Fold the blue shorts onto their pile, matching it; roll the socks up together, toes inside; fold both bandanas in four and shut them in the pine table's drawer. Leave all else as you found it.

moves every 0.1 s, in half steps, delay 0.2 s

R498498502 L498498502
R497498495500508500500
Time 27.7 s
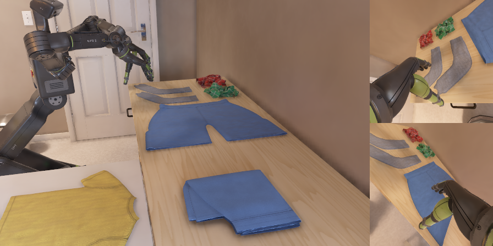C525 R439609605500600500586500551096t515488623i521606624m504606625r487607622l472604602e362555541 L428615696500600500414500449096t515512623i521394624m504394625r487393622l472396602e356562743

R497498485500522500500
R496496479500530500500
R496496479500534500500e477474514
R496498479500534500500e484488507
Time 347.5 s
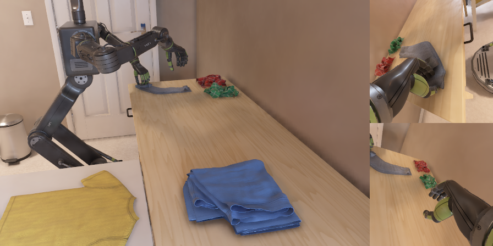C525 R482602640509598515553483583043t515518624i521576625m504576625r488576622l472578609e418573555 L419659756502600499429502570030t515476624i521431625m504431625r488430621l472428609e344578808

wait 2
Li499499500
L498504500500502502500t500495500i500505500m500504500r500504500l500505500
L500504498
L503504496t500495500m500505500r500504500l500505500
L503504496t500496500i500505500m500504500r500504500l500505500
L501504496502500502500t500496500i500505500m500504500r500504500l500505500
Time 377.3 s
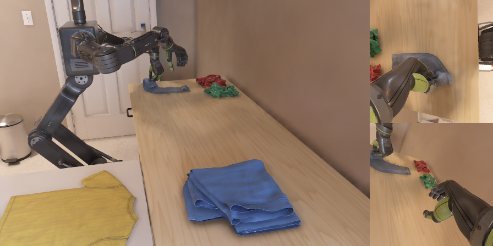C525 R482602640509598515553483583043t515518624i521576625m504576625r488576622l472578609e418573555 L440645735463585538440447560000t515461624i521449626m502451625r487453621l473451609e396603788

L500500498510500510500
L503502495520500521500
L506502491525500526500e560482457
L506500493525500526500e560470459
L505500495526500524500e556468458
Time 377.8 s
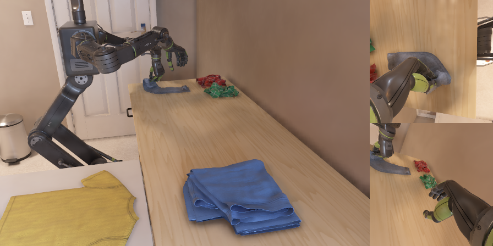C525 R482602640509598515553483583043t515518624i521576625m504576625r488576622l472578609e418573555 L440645735455577545446436554000t515461624i521449626m502451625r487453621l473451609e401603785

L505502495526500524500e550472455
L505502495526500524500e547474453
L503502496523500525500e546476448
L503504496525500526500e542478445
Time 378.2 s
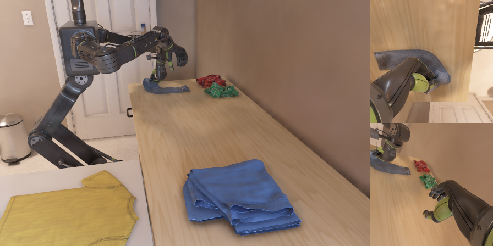C525 R482602640509598515553483583043t515518624i521576625m504576625r488576622l472578609e418573555 L441645734442557558460418540000t515461624i521449626m502451625r487453621l473451609e412596776

L505506497526502524500e539480443
L503506495524502523500e538484436
L503506496522500521500e529490441
L502502498514500513500
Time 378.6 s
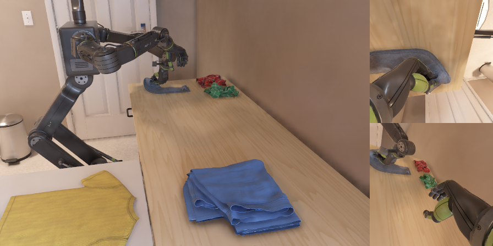C525 R482602640509598515553483583043t515518624i521576625m504576625r488576622l472578609e418573555 L442646733432530567480405522000t515461624i521449626m502451625r487453621l473451609e423591761

hold
L496500501500500500500
hold
hold
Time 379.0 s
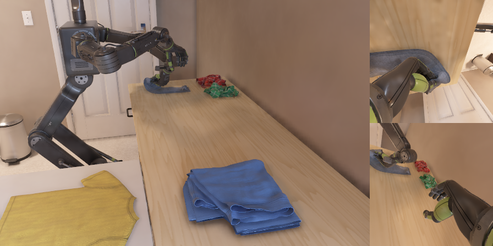C525 R482602640509598515553483583043t515518624i521576625m504576625r488576622l472578609e418573555 L443646732431521569485402515000t515461624i521449626m502451625r487453621l473451609e425590756

hold
L500502500492500490500e499482514
L500506500482500480500e493472535
L500506502477500475500e489468545
L500508500476500477500
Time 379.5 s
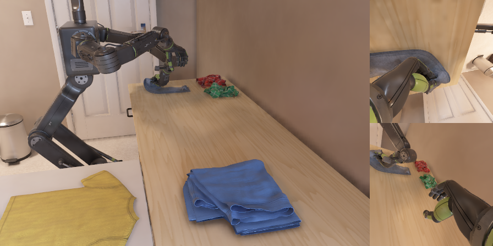C525 R482602640509598515553483583043t515518624i521576625m504576625r488576622l472578609e418573555 L443647732431525568483403518000t515461624i521449626m502451625r487453621l473451609e425589757

L502508498476500477500
L503510496476500477500
L503510496478500477500
L503510496478500477500
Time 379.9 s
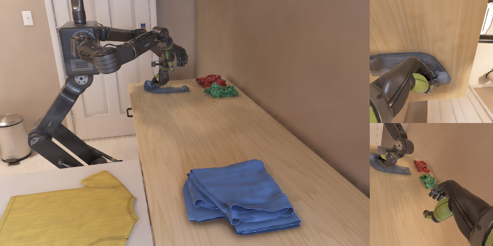C525 R482602640509598515553483583043t515518624i521576625m504576625r488576622l472578609e418573555 L443649731438547562466412534000t515461624i521449626m502451625r487453621l473451609e422585767

L503510496476500477500
L500510498476498477500
L500508500476498477500
L500506502476500477500
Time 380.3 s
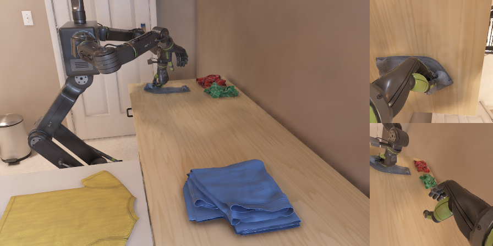C525 R482602640509598515553483583043t515518624i521576625m504576625r488576622l472578609e418573555 L445653730448567553452426547000t515461624i521448626m502451625r487453621l473451609e416586776

L498504502476500477500
L496504501476500479500
L495502503476500479500
L495502505480500479500e456502536
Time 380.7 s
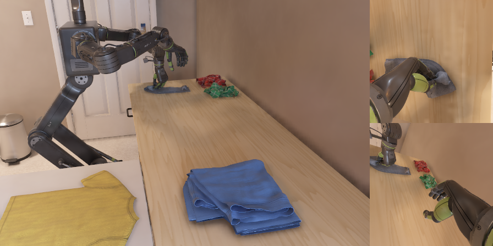C525 R482602640509598515553483583043t515518624i521576625m504576625r488576622l472578609e418573555 L446655729461583539441445558000t515461624i521448626m502451625r487453621l473451609e407587785

L497500504487500485500
hold
hold
hold
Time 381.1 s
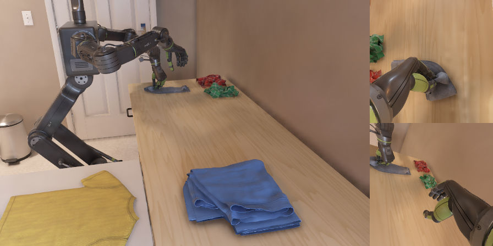C525 R482602640509598515553483583043t515518624i521576625m504576625r488576622l472578609e418573555 L446656729473593527434462565000t515461624i521448626m502451625r487453621l473451609e399588792

hold
hold
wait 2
L498502502489500492500t505466482i497522489m503509495r500499500
L498506502479500481500t503479490i499511495m502501498r499493501l498494501
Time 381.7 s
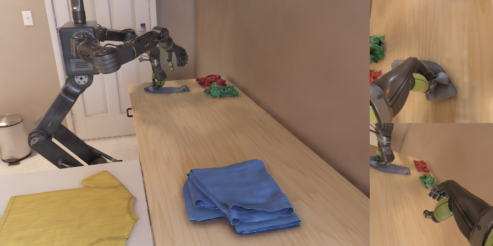C525 R482602640509598515553483583043t515518624i521576625m504576625r488576622l472578609e418573555 L446656729474593527434462565000t515461624i521448626m502451625r487453621l473451609e398588792

L497504504476500477500t501500498i499494499m501489500r499483502l498487501
L498502502476500477500t500513500i499486500m500488500r499481500l500480501
L500500498476500477500t500516501i499483500m500486500r501486500l501486500
L501498496476500477500t500516501i499488499m500490500r501493499
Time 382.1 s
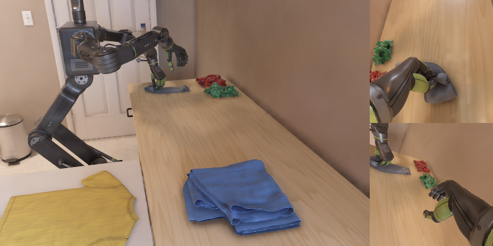C525 R482602640509598515553483583043t515518624i521576625m504576625r488576622l472578609e418573555 L446657729486598514431480569001t515460623i522445626m504443625r486442623l471442610e391590796

L503496496478500479500t500511501i500496500m500495500r501498500l501498499
L503496496480500479500i500501500m500499500
L503496496483500482500l500499500
L500498498486500487500t500501500
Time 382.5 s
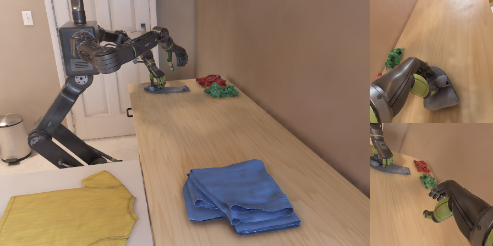C525 R482602640509598515553483583043t515518624i521576625m504576625r488576622l472578609e418573555 L448656727502600497429504571031t515477624i521431626m504432625r487432622l472431609e382591800

L500500498491500492500t500499500
Lt500497500
Lt500496500
Lt500495500
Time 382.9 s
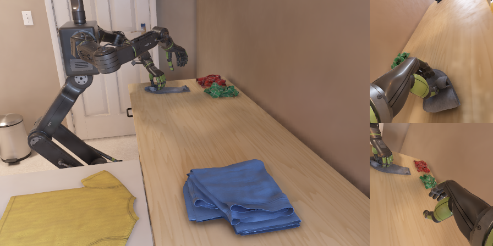C525 R482602640509598515553483583043t515518624i521576625m504576625r488576622l472578609e418573555 L449655726511599489430516570032t515480624i521433626m504432625r488432622l472430609e377592802

Lt500495500
Lt500496500
Lt500497500
hold
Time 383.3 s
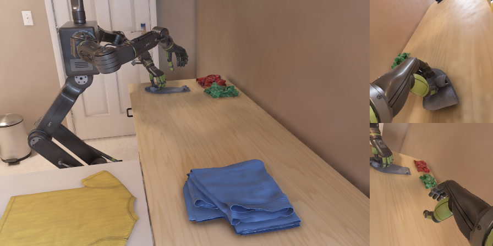C525 R482602640509598515553483583043t515518624i521576625m504576625r488576622l472578609e418573555 L449655726511599489430516570027t515475625i521433626m504432625r488432622l472430609e377592802

hold
L498500500
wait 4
L495498503505498505500
L491498506509498508500
L488498510509500508500t501501500
L487498512505500505500
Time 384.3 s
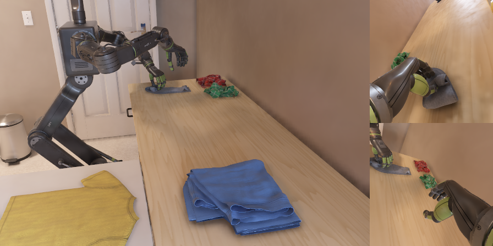C525 R482602640509598515553483583043t515518624i521576625m504576625r488576622l472578609e418573555 L448655727509599490430514570025t515472624i521433626m504432625r488432622l472430609e377592802

L487498512504500503500t500502500
L487498512502500502500t500502500
L487498512502500502500t500502500
L487500512t500502500
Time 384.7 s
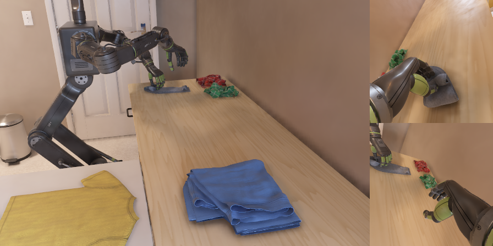C525 R482602640509598515553483583043t515518624i521576625m504576625r488576622l472578609e418573555 L446655729505600495429507570025t515472624i521433626m504432625r488432622l472430609e377591802

L488500510502500502500t500502500
L488500510
L491498506
hold
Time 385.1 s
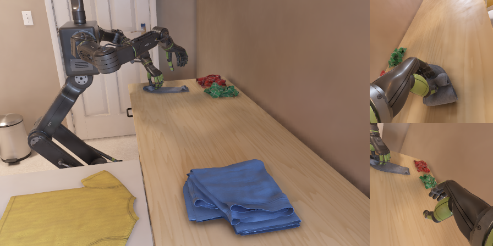C525 R482602640509598515553483583043t515518624i521576625m504576625r488576622l472578609e418573555 L444656731504600496429506570026t515474624i521433626m504432625r488432622l472430609e374590803

hold
hold
L497486504498500498500t500511500i500491500m500491500r500491500l500491500
L494474507497500495500t500513500
L489468512495500493500
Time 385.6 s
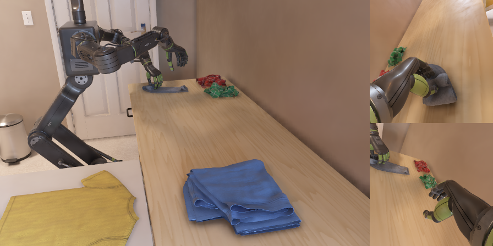C525 R482602640509598515553483583043t515518624i521576625m504576625r488576622l472578609e418573555 L443656732503600496429505570027t515474624i521433626m504432625r488432622l472430609e373589804

L487472514493500492500t500502500
L482476517493502492500t500498500
L479482520495502495500t500497500
L477490522495500495500
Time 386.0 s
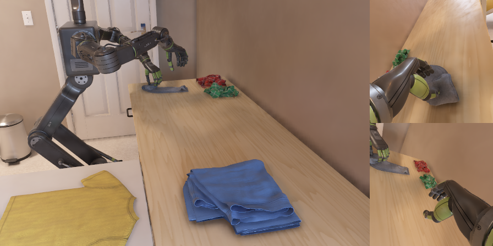C525 R482602640509598515553483583043t515518624i521576625m504576625r488576622l472578609e418573555 L441650734508599493429510570047t515486624i521424626m504424625r488423622l472421609e368586806

L475498521495500495500
L475506521495500495500
L479512520495500497500
L487508514
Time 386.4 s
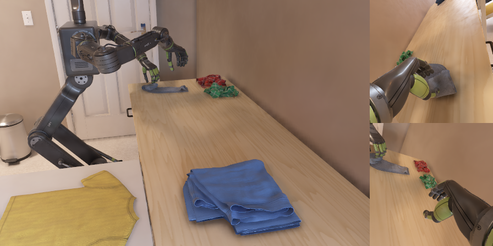C525 R482602640509598515553483583043t515518624i521576625m504576625r488576622l472578609e418573555 L437648738512599489430516570045t515483624i521424626m504423625r488423622l472421609e360583807

hold
hold
hold
L498508500
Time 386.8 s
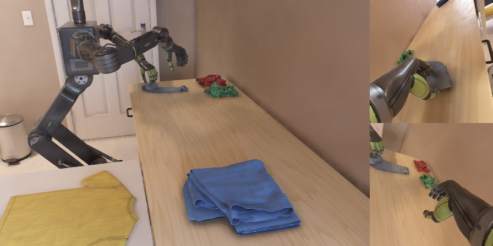C525 R482602640509598515553483583043t515518624i521576625m504576625r488576622l472578609e418573555 L434650741513598487431519569045t515483624i521424626m504423625r488423622l472421609e356581808

L496516501500500498500
L493520503
L495520503
L496520501
L496518501
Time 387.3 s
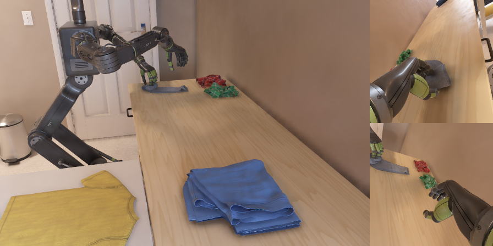C525 R482602640509598515553483583043t515518624i521576625m504576625r488576622l472578609e418573555 L434653742514598487431519569045t515483624i521424626m504423625r488423622l472421609e356583808

L496512501
hold
hold
hold
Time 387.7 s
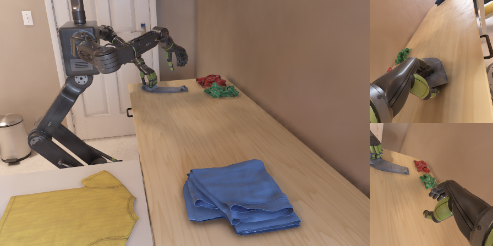C525 R482602640509598515553483583043t515518624i521576625m504576625r488576622l472578609e418573555 L433657742514598487431519569045t515483624i521424626m504423625r488423622l472421609e356584807

hold
Lm500501500
L498500500
L500502500
hold
L498502500
L498502500
hold
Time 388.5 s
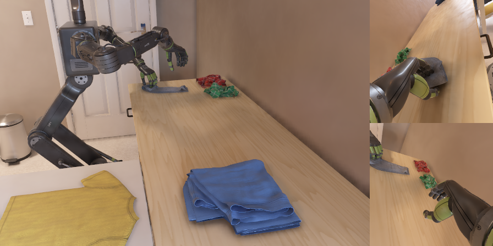C525 R482602640509598515553483583043t515518624i521576625m504576625r488576622l472578609e418573555 L433657742514598487431519569045t515483624i521424626m504424625r488423622l472421609e357584807

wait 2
L498502498498500498500t500495500i500506500m500505500r500506500l500504500
L501502496496500497500
L501502496495500497500i500506500m500505500r500506500l500504500
L503500496495500495500t500496500i500506500m500505500r500506500l500504500
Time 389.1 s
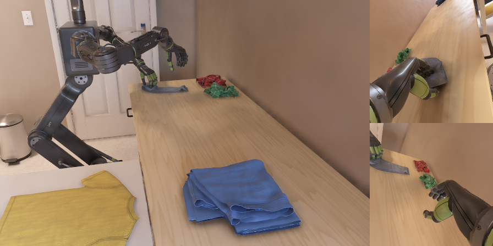C525 R482602640509598515553483583043t515518624i521576625m504576625r488576622l472578609e418573555 L434657741515598486431520569040t515482624i521426626m504426625r488426622l472423609e357584807

L501502496495500495500i500506499m500505500r500506500l500504500
L501502496493500492500t500497500i500506499m500505500r500506500l500505500
L501502496491500492500t500496500i500506500m500505500r500506500l500505500
L501502496491500492500m500505500r500506500l501506500
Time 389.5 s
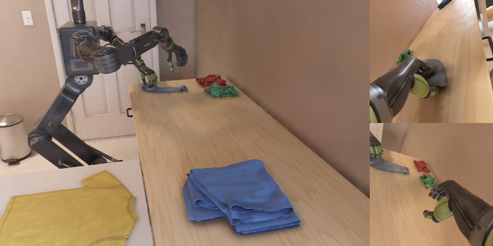C525 R482602640509598515553483583043t515518624i521576625m504576625r488576622l472578609e418573555 L434657741518597482432525568030t515477624i521433625m504432625r487433622l472429609e356584807

L501502496492500490500t500496500i500504500m500505500r500506499l501506500
L503502496490500490500t500496500i500506500m500505500r500506499l500506500
L503500496490500490500t500496500i500506500m500505500r500506500l500506500
L501500494490500490500t500496501i500506500m500505500r500505500l500506500
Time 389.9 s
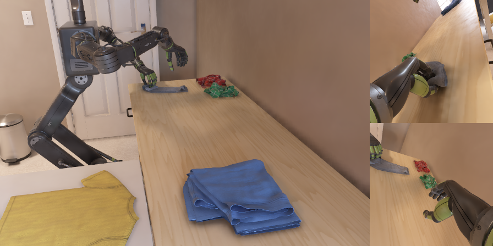C525 R482602640509598515553483583043t515518624i521576625m504576625r488576622l472578609e418573555 L435657740524594476434534567021t515474624i521438626m504438625r487440622l473436609e355585807

L501500496492500490500t500496500i500507499m500506499r500505500l500506500
L500500498495500495500t500494500i500507499m500506500r500506500l500506500
L500502498t500493500i500507499m500506500r500506500l500506500
Li500507499m500506500r500506499l500506500
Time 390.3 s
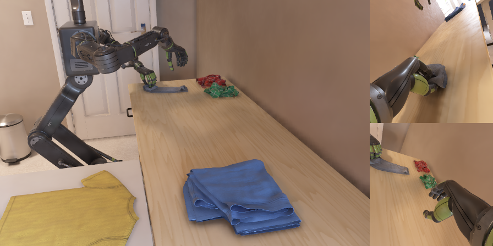C525 R482602640509598515553483583043t515518624i521576625m504576625r488576622l472578609e418573555 L436657739530591470436542564011t515471625i521445626m504443625r487446622l472443610e351589806

Lt500498499i500507498m500507499l500505500
L498502500i499503499m501508499
Lt501480494i498510496m501506496
Lt503466488i498516493m501508494
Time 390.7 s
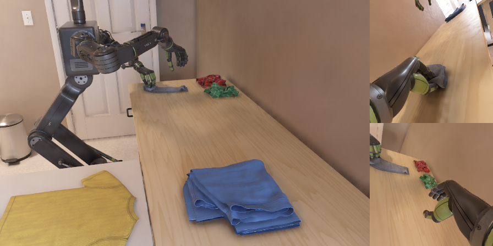C525 R482602640509598515553483583043t515518624i521576625m504576625r488576622l472578609e418573555 L436656739530590470436543564008t515471625i522448626m503447627r487451622l472450610e351590806

Lt504457481i498522490m501511493
hold
L498500500
Li497524489
